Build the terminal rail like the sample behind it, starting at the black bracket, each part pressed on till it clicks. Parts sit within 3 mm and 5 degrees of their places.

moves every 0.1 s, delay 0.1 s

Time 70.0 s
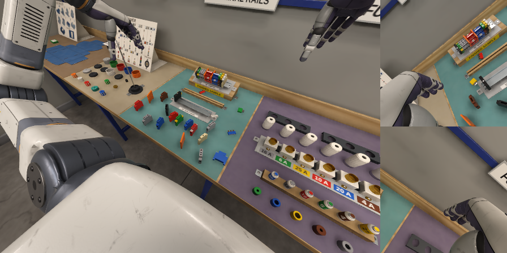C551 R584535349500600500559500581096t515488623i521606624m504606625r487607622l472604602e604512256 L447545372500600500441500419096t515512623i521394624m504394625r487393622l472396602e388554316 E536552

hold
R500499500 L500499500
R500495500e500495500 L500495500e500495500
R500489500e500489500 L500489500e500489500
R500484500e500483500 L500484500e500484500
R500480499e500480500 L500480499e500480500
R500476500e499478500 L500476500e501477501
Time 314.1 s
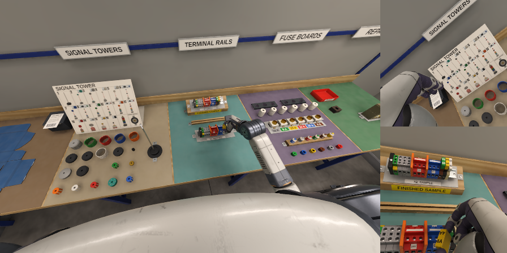C554 R551646355454588510520499598014t517526606i518565608m506544567r490541560l478540554e596624251 L364544295500600500514500401096t515512623i521394624m504394625r487393622l472396602e361553213 E491554

R512499512503490516500
R511500511502490516500
R510500510501490516500
R510501511500490516500l500500501
R509503510500490516500
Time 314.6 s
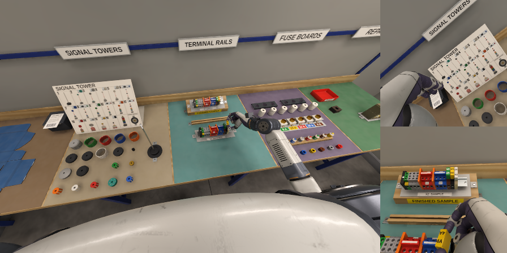C554 R556646361430571502502500600014t517526606i518565608m506544568r490541560l478540554e605618255 L364544295500600500514500401096t515512623i521394624m504394625r487393622l472396602e361553213 E491554

R507504509499490516500r500500501
R504507507499491515500
R500512506499492514500
R496516503499494510500
R493518500
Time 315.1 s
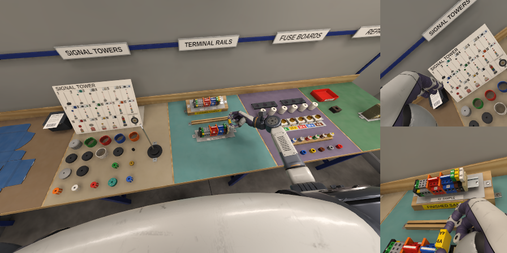C554 R557649364415552489487500599014t517526606i518565608m506544568r490541561l478540555e599620265 L364544295500600500514500401096t515512623i521394624m504394625r487393622l472396602e361553213 E491554

R494514499l501500500
R497507499
hold
hold
hold
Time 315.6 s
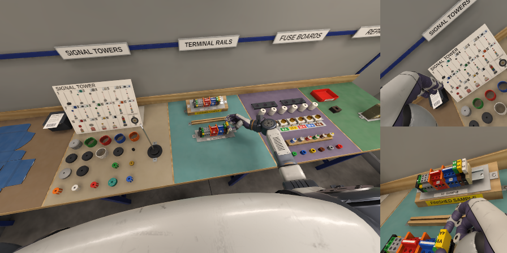C554 R555654364414550488486500599014t517526606i518565608m506544568r490541561l479540555e597621265 L364544295500600500514500401096t515512623i521394624m504394625r487393622l472396602e361553213 E491554

R500501500500500498500t500504498i501495498
R500501501500500497500t500508497i501491496m500500499r500501499l500500499
R500501501t500510496i502489495m500500498r500501498l500500498
Rm500500497r500501497
Rt500511496i502487495m500500497l500501498
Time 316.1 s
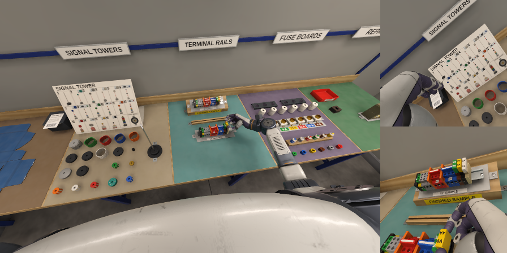C554 R556654364416553488486500599013t517527606i518566608m506544566r490542559l478541553e598621265 L364544295500600500514500401096t515512623i521394624m504394625r487393622l472396602e361553213 E491554

Rr500501498l500501498
Rt501511495m500501498r500501498
R500501499
R500503499499501500500
R500504500
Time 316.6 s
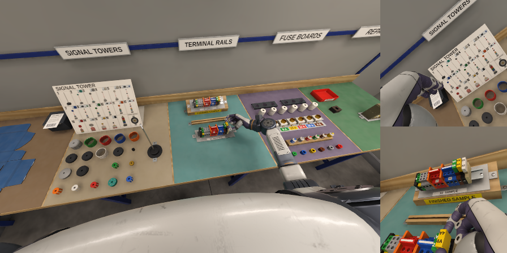C554 R556655364416552488487501599014t517527607i517565608m506545563r490543556l478541551e598621265 L364544295500600500514500401096t515512623i521394624m504394625r487393622l472396602e361553213 E491554

R500505500
Rt500512494i503486493
Rt500515493i503484491
Rt500517492i504482490
Rt500519490i504480488
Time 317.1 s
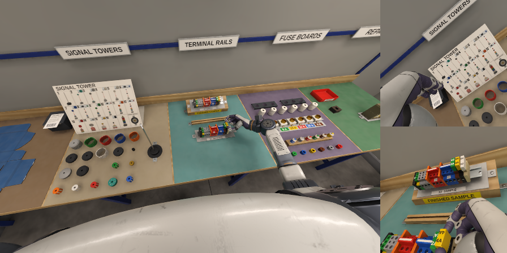C554 R556656364416553488487501599013t518527607i520565608m506545563r490543556l478541551e597621265 L364544295500600500514500401096t515512623i521394624m504394625r487393622l472396602e361553214 E491554

Rt501523488i502477486
R499503500t502524487i499477485
R500507500
R500509500
R500509500
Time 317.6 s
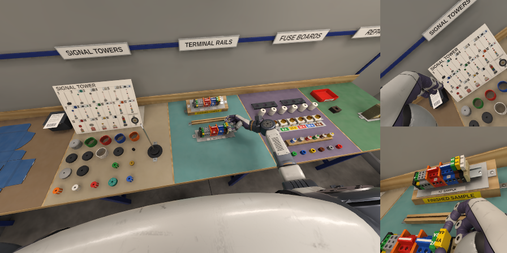C554 R556656365416552489487500599013t519527607i519565608m506545563r490543556l478541551e597621266 L364544295500600500514500401096t515512623i521394624m504394625r487393622l472396602e361553214 E491554

R499505499
R498501499
R498500499
hold
hold
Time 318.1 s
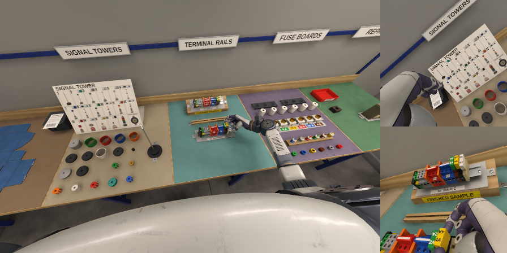C554 R556656364416553489487501599013t519527607i518565608m506545563r490543556l478541551e597621265 L364544295500600500514500401096t515512623i521394624m504394625r487393622l472396602e361553213 E491554

Rt500519491i503481490
Rt500507497i501493497
Rt500499500i500501500
Rt500496500i500503500
Rt500494500i500505500
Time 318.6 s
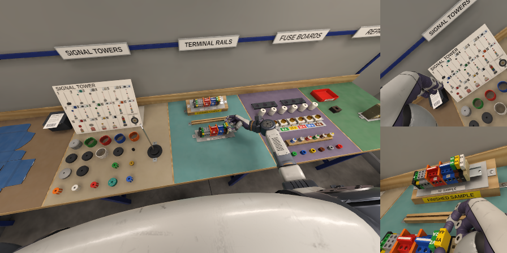C554 R556656364416553488487501599016t519526607i518567608m506545563r490543556l478541551e597621265 L364544295500600500514500401096t515512623i521394624m504394625r487393622l472396602e361553213 E491554

Rt498484504i498517503m500499505r500499502l500499501
Rt498484512i498523515m500499506r500498506l501498505
Rt498486515i498516515m500500506r500499504l500499504
Rt498493510m500500506
Rm500499505r500500502l500500502
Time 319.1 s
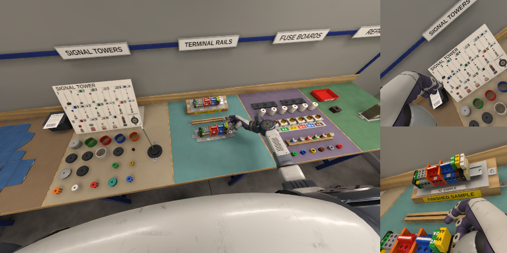C554 R555657364416552488487501599047t516505622i515590624m506544570r490541561l478540555e597621265 L364544295500600500514500401096t515512623i521394624m504394625r487393622l472396602e361553213 E491554

Rt499499501
Rr500500502
Rm500500501r500500502l501500502
Rt500499500r500500502
R500498500r500500502
R500492500500500499500l500500501
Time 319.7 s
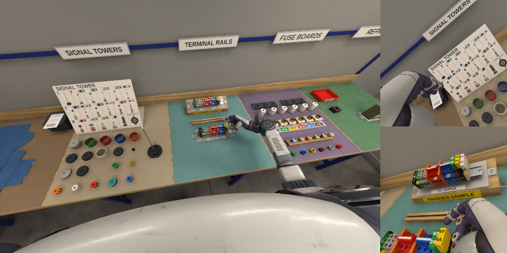C554 R555656364416552488487501599047t515504623i515589624m506543574r490541565l479540558e597621265 L364544295500600500514500401096t515512623i521394624m504394625r487393622l472396602e361553213 E491554

R500484501501500496500r500499501
R499480504503499489500l500499501
R499480507505499482500r500499501
R497482510506500477500
R496486512506500475500
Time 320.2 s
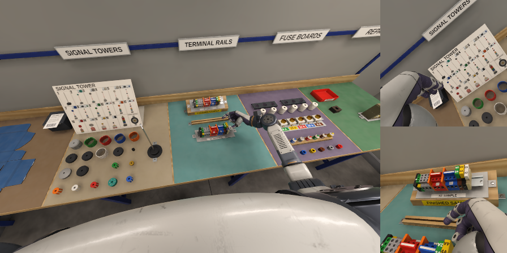C554 R556648366428568491486499599047t515504623i515589624m506543574r490540566l478539560e604616266 L364544295500600500514500401096t515512623i521394624m504394625r487393622l472396602e361553214 E491554

R496489513507500474500
R497493512507500474500
R497497511507501476500
R497500510507501478500
R498503507505501483500
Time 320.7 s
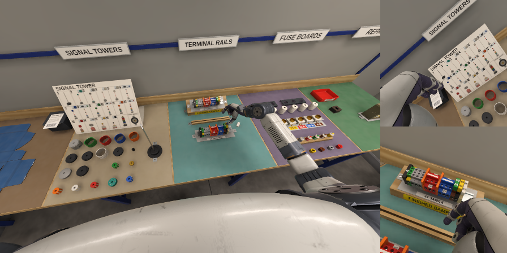C554 R555645373469595503485492599047t515504623i515589624m506543574r490540566l478539560e606612273 L364544295500600500514500401096t515512623i521394624m504394625r487393622l472396602e361553213 E491554

R499506504503501488500
R499509502502500494500
R500511500
R501513499t498500500
R500518499
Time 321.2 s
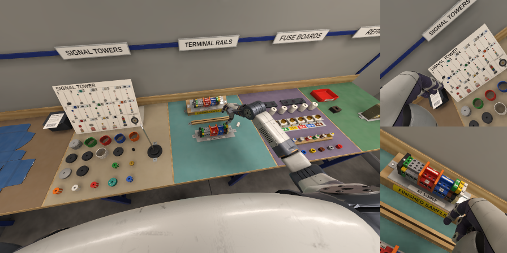C554 R555648375480598506485491598047t516505623i515589624m506543574r490540566l478539560e604613275 L364544296500600500514500401096t515512623i521394624m504394625r487393622l472396602e361553214 E491554

R500520499
R500519500t497499501
hold
R500519499t496500500
hold
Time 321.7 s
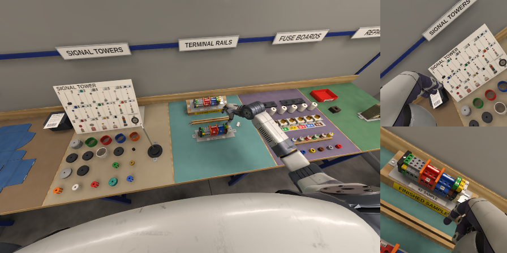C554 R556649376480598505485492599048t515504623i515589624m506543574r490540566l478539560e604613276 L364544296501600500514500401096t515512623i521394624m504394625r487393622l472396602e362553215 E491554

hold
R501509499t500505496i500492488
R501501499501501500500t501510488i501489483
R505493502502505497500t501513489i500492493
R512488503502510494500t501519494i501487499m500500498r500501498l500501498
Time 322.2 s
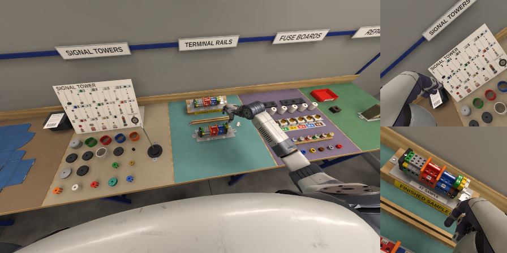C554 R556649374481598504486493599034t516512616i516579611m506543574r490540566l478539560e604613274 L364544295500600500514500401096t515512623i521394624m504394625r487393622l472396602e361553213 E491554

R524491502501516489500t502528490i504476491m500500497r500500497l501500497
R535498504499522485500t498496495i500503494m500500501r500500501l501500500
R542507507496525483500t500486498m500500502r500500502
R544516509494525482500t500483500
R540523508493523483500i499505500l500500501
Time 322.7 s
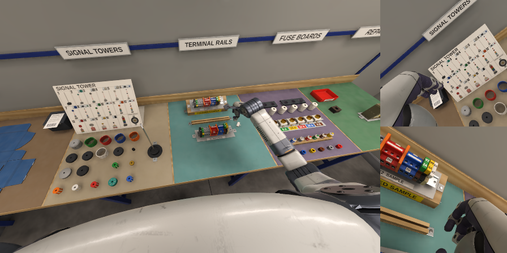C554 R573648377507600503520495598026t516519608i516576608m506543574r490540566l479539559e600615278 L364544295500600500514500401096t515512623i521394624m504394625r487393622l472396602e361553214 E491554

R532528505493521486500
R520528503495514490500
R508523501497506495500
R502513500499502498500
R501505500
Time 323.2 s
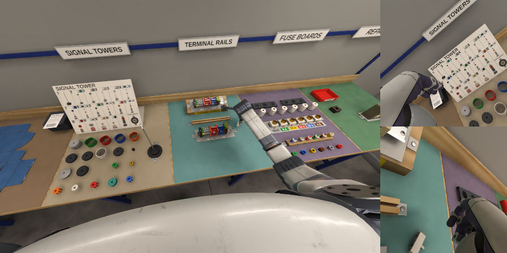C554 R586661379524597490544498590031t516515607i516578608m506543574r490540566l479539560e593616283 L364544295500600500514500401096t515512623i521394624m504394625r487393622l472396602e361553213 E491554

hold
hold
R499513500495500489500
R498524500490501480500
R498527501491500482500
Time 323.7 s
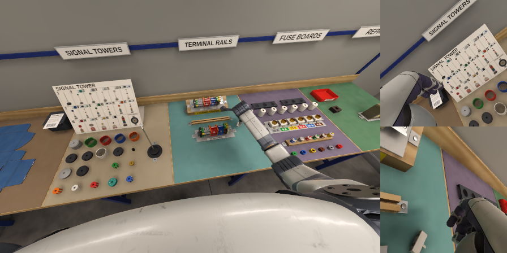C554 R586665378534593486544498590031t516515607i516578608m506543574r490540566l479539560e588616287 L364544295500600500514500401096t515512623i521394624m504394625r487393622l472396602e361553214 E491554

R499523502496500490500
R500520500499500496500
R500515499
R500509499
hold
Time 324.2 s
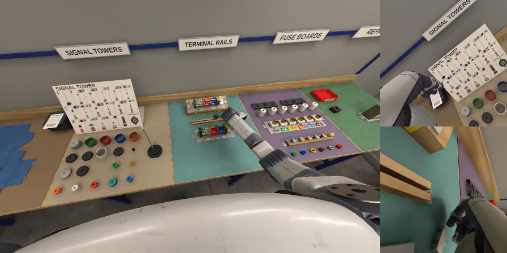C554 R586675379546587480544497590030t515516607i516578608m506543574r490540566l479539560e583617290 L364544295500600500514500401096t515512623i521394624m504394625r487393622l472396602e361553214 E491554

hold
Rt501500500
Rt502503499i501495500
Rt502504499
Rt502505499i501495500
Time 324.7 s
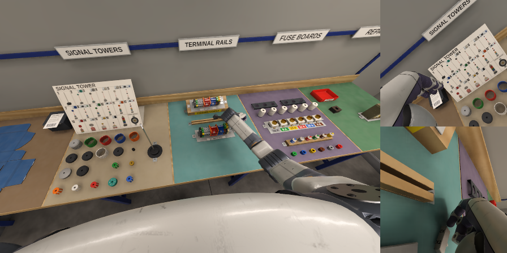C554 R586675379546587480544497590028t515517607i516576608m506543574r490540566l479539560e583617290 L364544295500600500514500401096t515512623i521394624m504394625r487393622l472396602e361553214 E491554

Rt501505500i500495500
Ri500495500
Ri501495500
Rt500499500i500499499m500500499r500500499
R501501499499500500500t501502499i501497498m500500497r500500497l500500498
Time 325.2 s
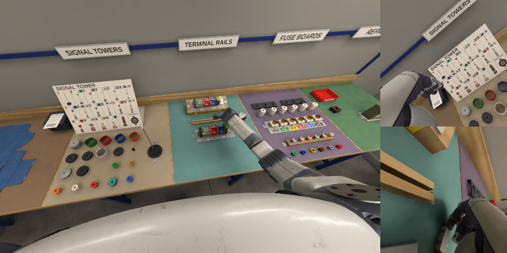C554 R586675379546587480544497590021t516521606i517571608m506543574r490540566l479539560e583617289 L364544295500600500514500401096t515512623i521394624m504394625r487393622l472396602e361553214 E491554

Rl501500497
Rt501503500i500497500m500500497r500500497
R500499500i500496500m500500497r500500497l501500497
R500492500t500501500i500497500m500500497r500500497
R500483500501500501500m500500497l500501498e510497499
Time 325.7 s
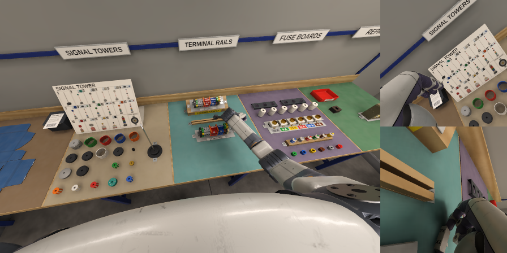C554 R586674378546587480544498590021t517522607i517571608m506544569r491540561l479539555e583617289 L364544295500600500514500401096t515512623i521394624m504394625r487393622l472396602e361553213 E491554

R499476499503498506500r499501499
R497473497505495511500
R496475496506493514500
R494480495506493516500
R493484495506493517500m500500501
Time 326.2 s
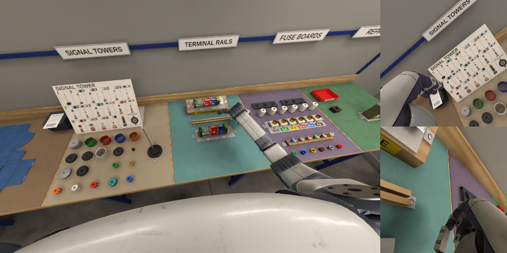C554 R583661377529595491536498593021t517522607i517571608m506544567r490541560l479540555e594616282 L364544295500600500514500401096t515512623i521394624m504394625r487393622l472396602e361553214 E491554

R493486495506493518500
R493488494505493518500
R492489493505493518500
R492491494504493518500
R492492494504493518500
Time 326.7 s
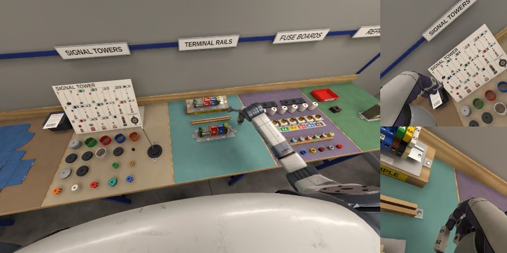C554 R578655374497600502524499597021t517522607i517571608m506544568r490541560l479540555e603615272 L364544295500600500514500401096t515512623i521394624m504394625r487393622l472396602e361553214 E491554

R492493494504493518500
R491494494503492518500
R492495494502493518500
R491495493502493518500
R491496493501493518500
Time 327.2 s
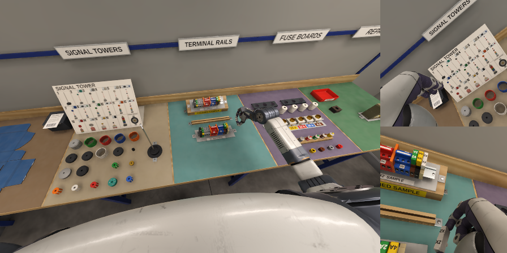C554 R571651371461592505510499600021t517522607i517571608m506544568r490541560l479540555e609613265 L364544295500600500514500401096t515512623i521394624m504394625r487393622l472396602e361553214 E491554

R491497494501493518500
R491498494501493519500
R491498494500493519500
R491498494500493518500
R490499495500493519500
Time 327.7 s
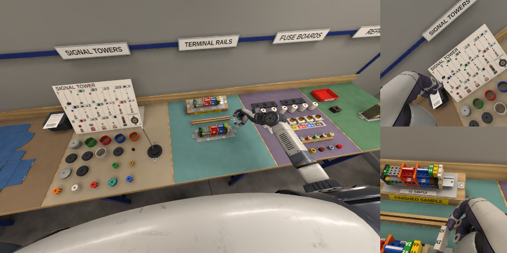C554 R565649367433574499497499600021t517522607i517571608m506544568r490541560l479540555e609613262 L364544295500600500514500401096t515512623i521394624m504394625r487393622l472396602e361553214 E491554

R491500495499493519500
R492501495498493518500
R491506495498493517500
R491509497498495514500
R490514497498497508500
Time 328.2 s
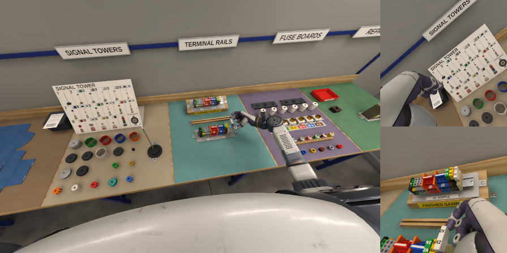C554 R560651365415551488486500599021t517522607i517571608m506544568r490541560l479540555e602618265 L364544295500600500514500401096t515512623i521394624m504394625r487393622l472396602e361553213 E491554

R492515498
R495511499
R498504500500500500500
hold
hold
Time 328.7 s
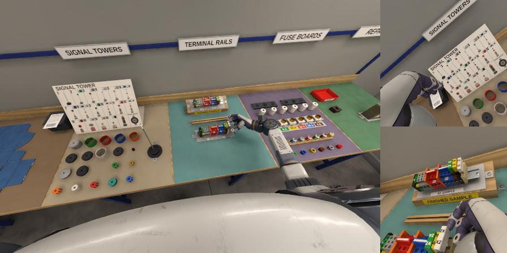C554 R558655364414550488486500599021t517522607i517571608m506544568r490541560l479540555e599620266 L364544295500600500514500401096t515512623i521394624m504394625r487393622l472396602e361553214 E491554

R500503500500499501500
R500505500501499501500
R500505500
R500504500
hold
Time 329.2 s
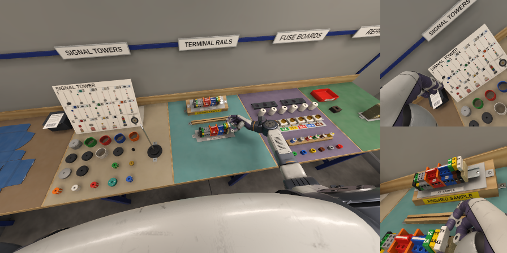C554 R558657364414549487485499599021t517522607i517571608m506544568r490541560l479540555e598620267 L364544295500600500514500401096t515512623i521394624m504394625r487393622l472396602e361553214 E491554

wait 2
Rt499500500i500499500
Rt501500500i500499500
Rt500498500i500502500
Rt499496500i499504500
Rt498491504i498511504m500500502r500500501l500500501
